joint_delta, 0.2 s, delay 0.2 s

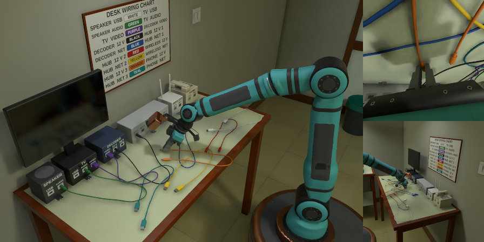R joints 25 2 119 24 31 -39, 691 -244 17, 53 -2 -84, 5 100 0, 10. Base. Camera 723 928 915, -8 -84 -54, -100 9 0

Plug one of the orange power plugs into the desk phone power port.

R499454471402552650490 B500500500
